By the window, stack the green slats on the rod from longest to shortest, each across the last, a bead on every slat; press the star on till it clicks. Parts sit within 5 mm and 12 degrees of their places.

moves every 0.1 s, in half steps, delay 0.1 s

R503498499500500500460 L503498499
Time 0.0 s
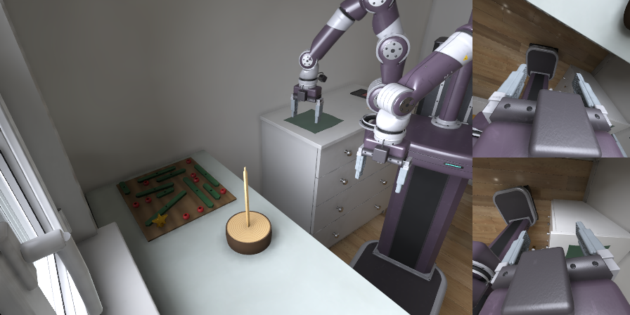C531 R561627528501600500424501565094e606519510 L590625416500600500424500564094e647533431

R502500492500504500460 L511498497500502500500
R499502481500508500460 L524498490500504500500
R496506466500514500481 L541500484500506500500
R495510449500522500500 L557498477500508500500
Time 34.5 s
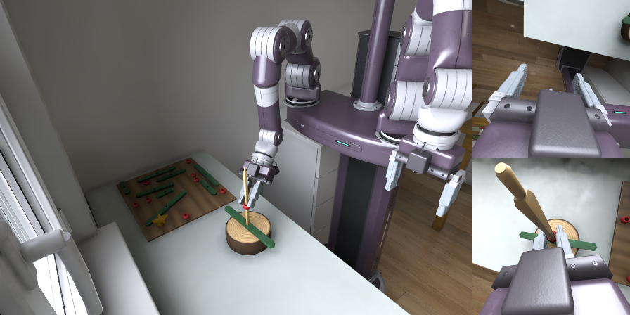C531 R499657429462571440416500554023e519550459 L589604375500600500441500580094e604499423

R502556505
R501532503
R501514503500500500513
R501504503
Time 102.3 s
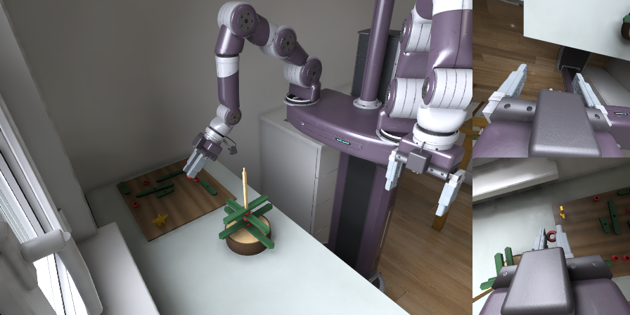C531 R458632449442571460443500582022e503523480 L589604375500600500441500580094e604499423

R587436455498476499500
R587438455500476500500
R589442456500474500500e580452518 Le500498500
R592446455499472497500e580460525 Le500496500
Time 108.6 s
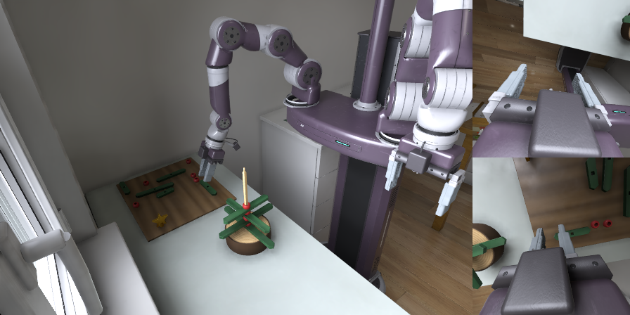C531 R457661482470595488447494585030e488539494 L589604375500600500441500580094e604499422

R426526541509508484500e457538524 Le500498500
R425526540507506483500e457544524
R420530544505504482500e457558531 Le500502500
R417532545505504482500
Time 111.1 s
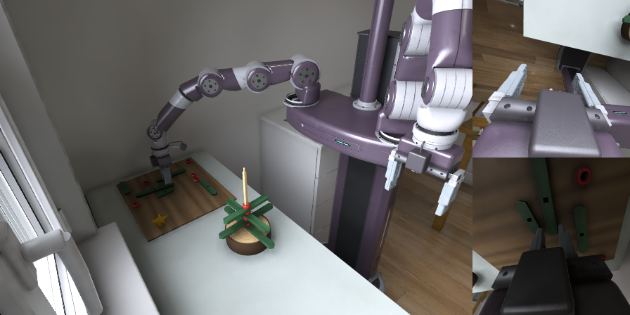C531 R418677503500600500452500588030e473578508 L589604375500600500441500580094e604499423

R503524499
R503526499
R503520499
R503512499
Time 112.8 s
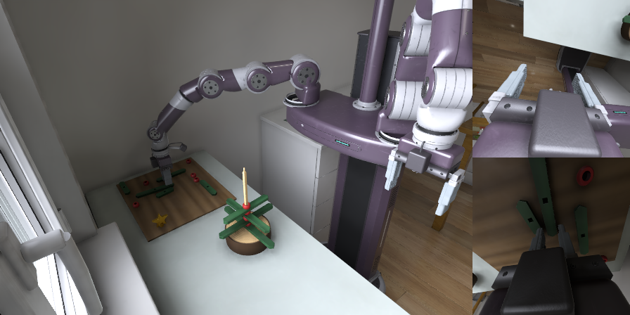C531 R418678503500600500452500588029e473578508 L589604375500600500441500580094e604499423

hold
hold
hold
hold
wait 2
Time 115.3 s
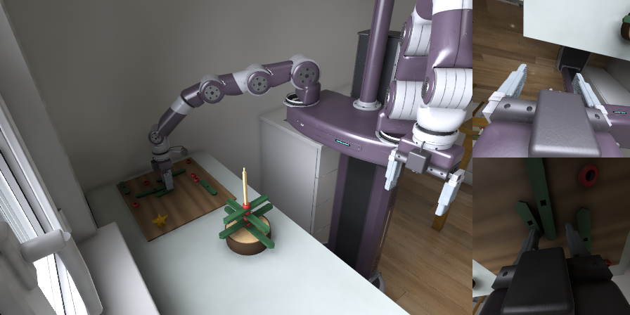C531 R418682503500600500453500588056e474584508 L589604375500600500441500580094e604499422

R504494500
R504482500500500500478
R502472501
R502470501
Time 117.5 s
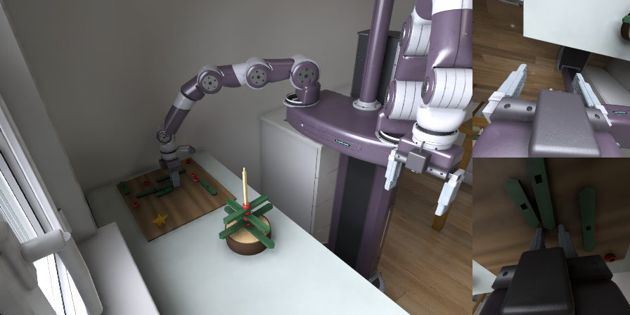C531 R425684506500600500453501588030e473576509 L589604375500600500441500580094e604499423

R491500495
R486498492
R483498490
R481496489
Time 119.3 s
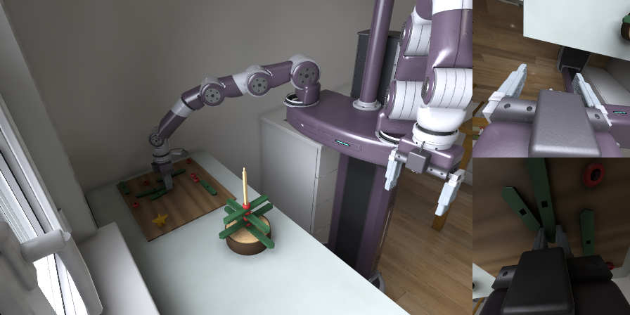C531 R419684502501600500453501588021e474584508 L589604375500600500441500580094e604499423

R526452491500490500500
R546444484500484500500
R566434477500476500500
R582430473501468498500
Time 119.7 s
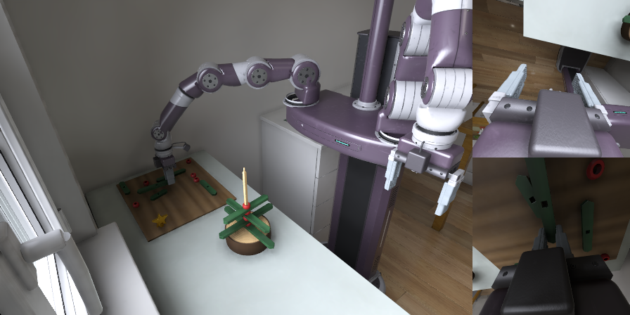C531 R425674500499600500445499584021e475563505 L589604375500600500441500580094e604499423

R589428468499466497500
R589430468499464497500
R588432470502464497500
R590432471502462497500
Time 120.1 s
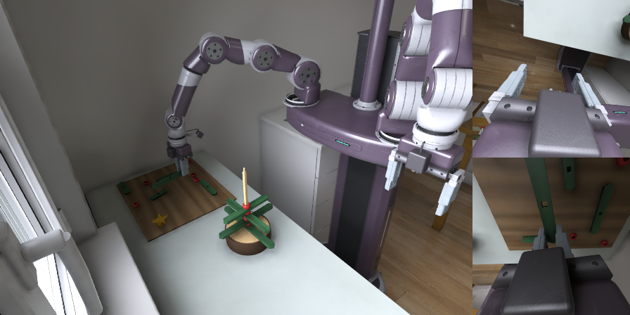C531 R445657492499600500423499564021e483541500 L589604375500600500441500580094e604499422

R588434470499462497500
R587434469499460497500
R584436469501460498500
R580436472501462498500
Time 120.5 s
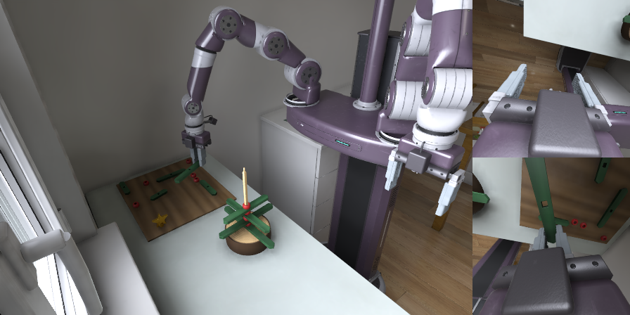C531 R461645486499600500409499543021e495524496 L589604375500600500441500580094e604499422

R579440474499462497500
R578442473499460497500
R574444475499460497500
R571446476501460498500
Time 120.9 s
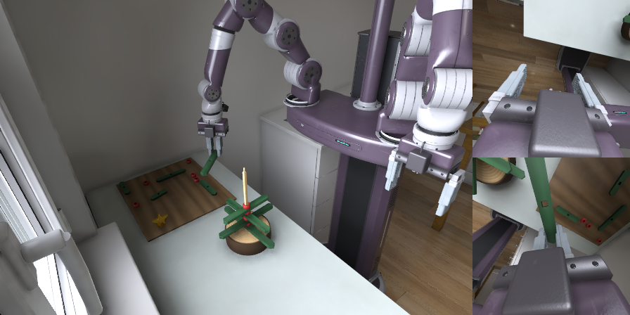C531 R478632480499600500401499515021e510512494 L589604375500600500441500580094e604499422

R568450474501462498500
R563452474499462497500
R559456473499460497500
R555460471499460497500
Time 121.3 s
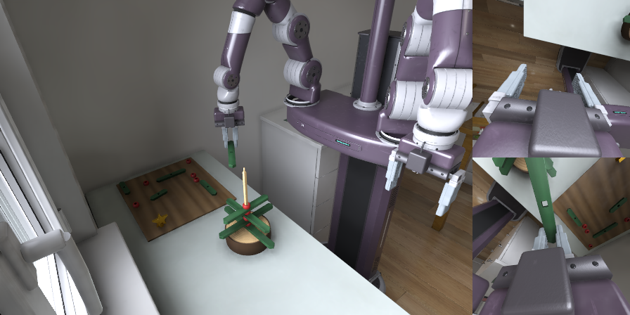C531 R492622475499600500401499486021e524504495 L589604375500600500441500580094e604499422

R550464469499460497500
R547468465501460498500
R541474459501462498500
R533480454498462499500
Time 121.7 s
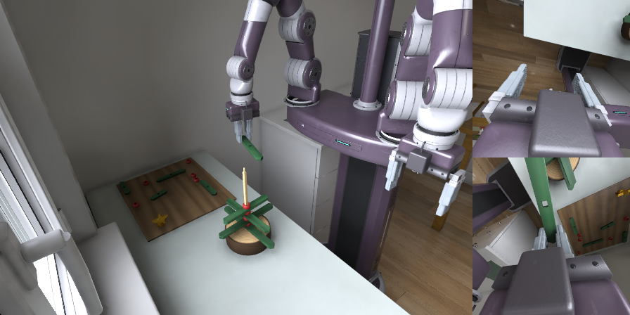C531 R502615467499600501409500458021e533501495 L589604375500600500441500580094e604499422

R523492451498466499500
R515500453498472499500
R507502463498480499500
R502502476498486499500
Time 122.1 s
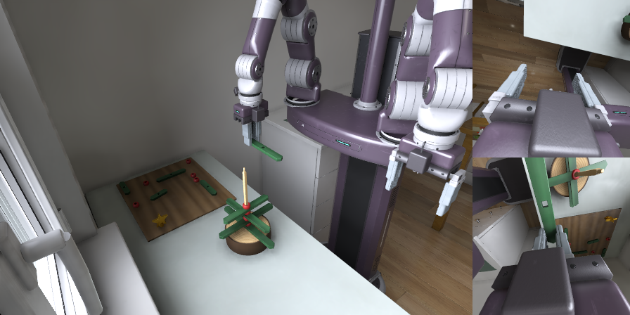C531 R507613457499600500422500438021e534502491 L589604375500600500441500580094e604499422

R501500489
hold
hold
hold
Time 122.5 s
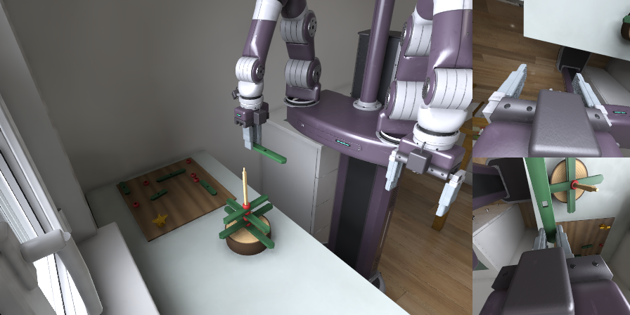C531 R507614455500600500424500435021e534502490 L589604375500600500441500580094e604499422

hold
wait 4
R498500503
hold
hold
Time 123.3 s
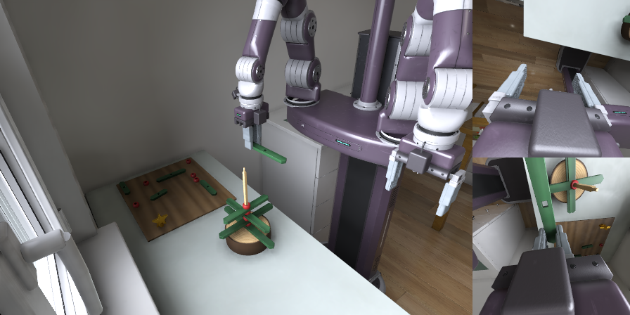C531 R507614455500600500424500435021e533502490 L589604375500600500441500580094e604499422

hold
R485498489
R467498472
R450500458
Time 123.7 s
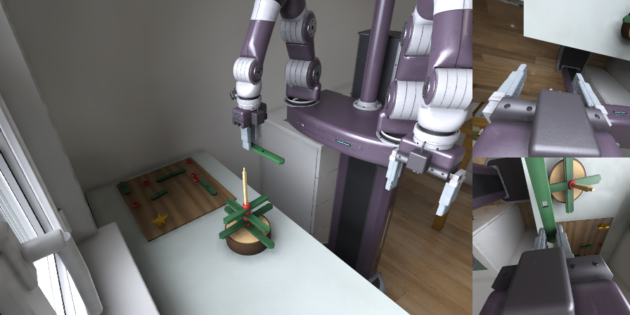C531 R503614452500600500424500435021e531504488 L589604375500600500441500580094e604499422

R441502450
R447506456
R460506466499502502500
R477506480
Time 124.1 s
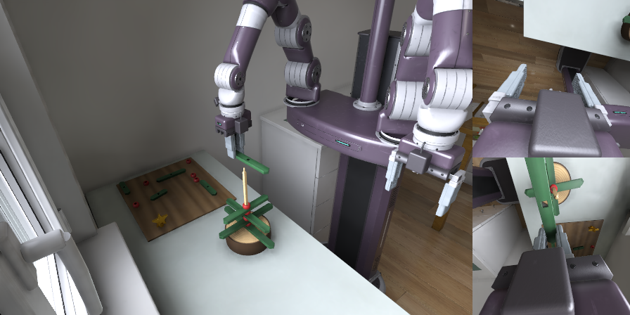C531 R492615443500600500424501435021e524509481 L589604375500600500441500580094e604499422

R491508492
R498512499
R499514502
R499510502
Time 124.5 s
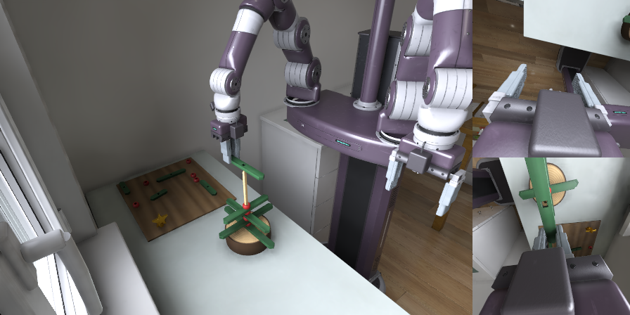C531 R491618441500600500424500435021e522511479 L589604375500600500441500580094e604499422

hold
hold
hold
hold
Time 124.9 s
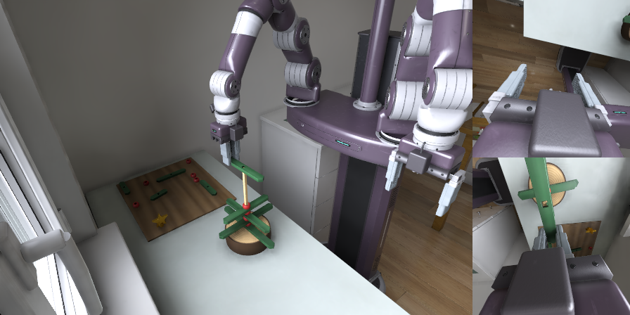C531 R490618441500600500424500435021e522511479 L589604375500600500441500580094e604499422

R501504503
R501510503
R501518503
R501526503
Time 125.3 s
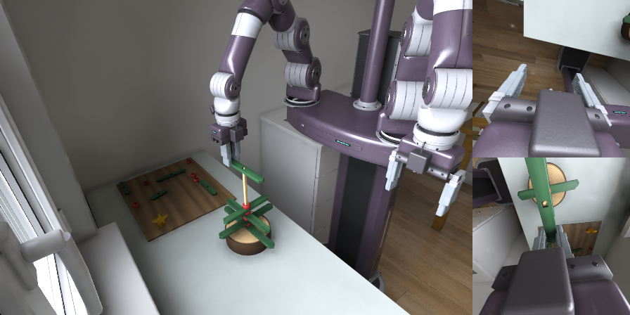C531 R490620441500600500424500435021e521512478 L589604375500600500441500580094e604499422

R501538503
R501544503
R500558504
R500572504
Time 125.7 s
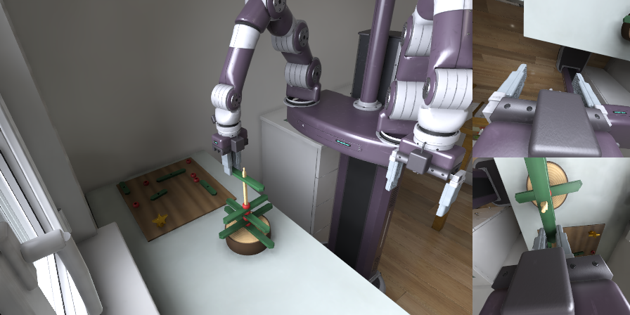C531 R490631441500600500424500435021e518518473 L589604375500600500441500580094e604499422

R501578503
R501574503
R499560502
R501542503
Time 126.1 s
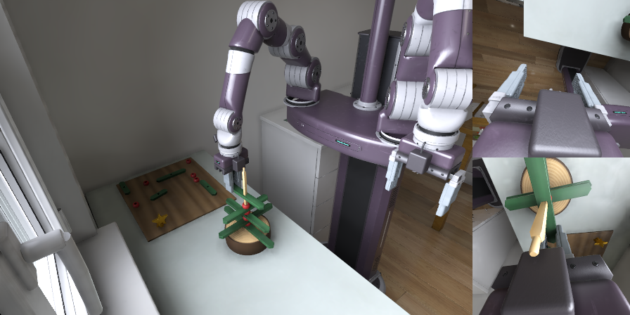C531 R490646441500600501424500435021e512528467 L589604375500600500441500580094e604499422

R501522503
R501510503500500500512
R501504503
hold
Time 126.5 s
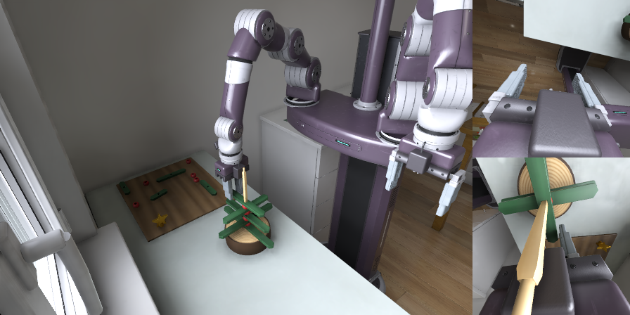C531 R490650441500600500424500435033e511530465 L589604375500600500441500580094e604499423

hold
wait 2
R496484507
R490472510499502502500
R474472513496512502500
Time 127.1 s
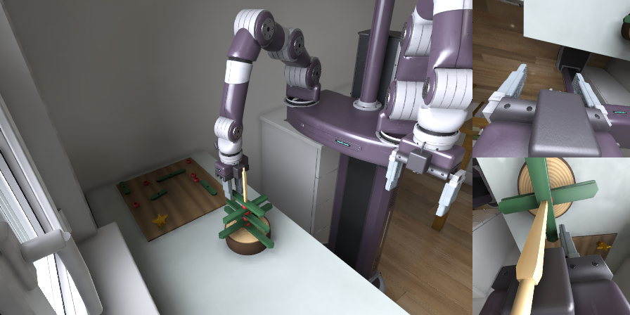C531 R490648442500600500424500435033e511528467 L589604375500600500441500580094e604499422

R461478512494522503504
R446484511492528507500
R438490508491534508500
R436494507491536508500
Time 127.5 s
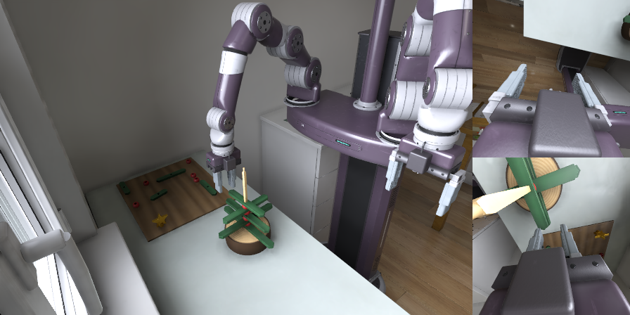C531 R480644444496600495414494450037e508527472 L589604375500600500441500580094e604499422

R433494508491536508500
R433496508491536508500
R433496508488536509500
R433496508488536509500
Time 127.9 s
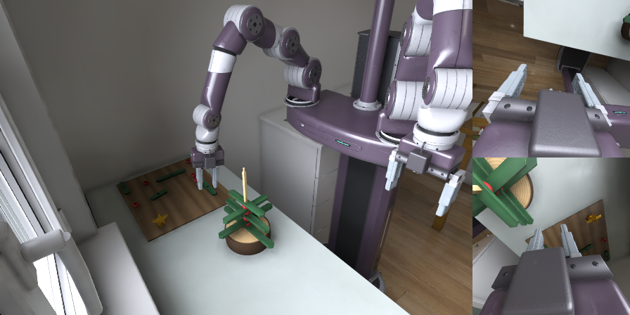C531 R466644445488599490404486476037e502529476 L589604375500600500441500580094e604499422

R431496509488536509500
R430498511488536509500
R431500512488534509500
R433502513486534508500
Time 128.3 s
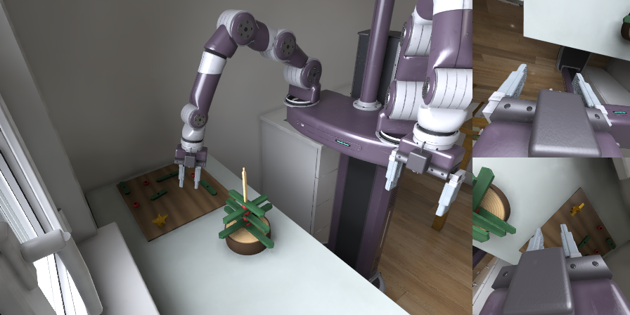C531 R449643447478596486403479507037e497532479 L589604375500600500441500580094e604499423

R433504513486536508500
R436508516485534510500
R436510516485534510500
R438514520483534509500
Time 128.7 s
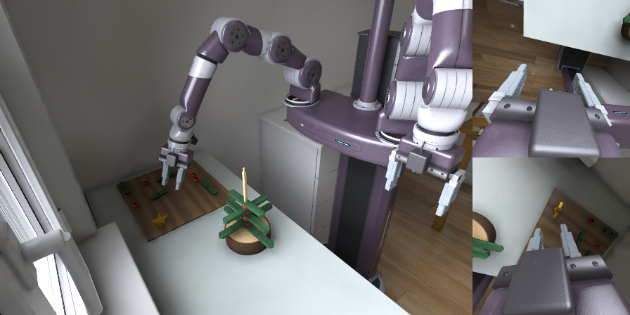C531 R436645450469594483408476531037e492538482 L589604375500600500441500580094e604499423

R438518520483534509500
R441522524483534509500
R444526526482534511500
R447532530481534510500
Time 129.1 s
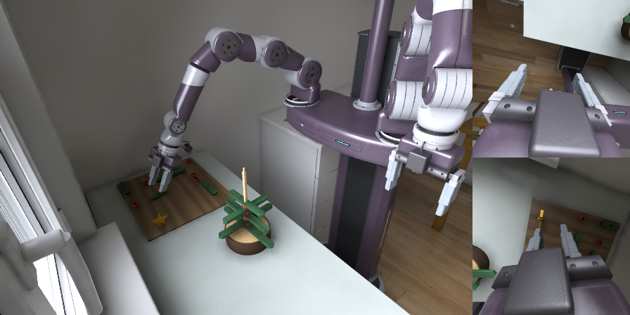C531 R422650454459589481421476556037e486546485 L589604375500600500441500580094e604499423

R450538531481532510500
R452542532481532510500
R453544535481532510500
R454546536479530509500
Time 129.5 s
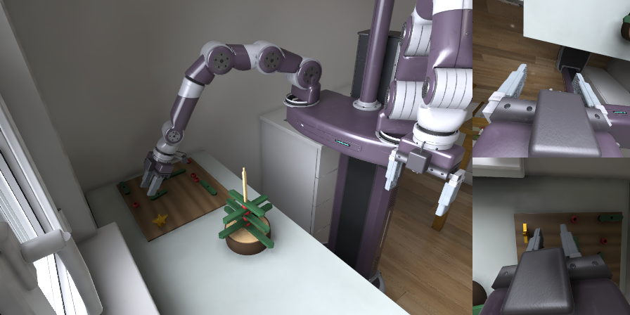C531 R411658460449584480439481577037e481557488 L589604375500600500441500580094e604499423

R452546537478530511500
R450544536478530511500
R451542534478530511500
R454536529481526510500
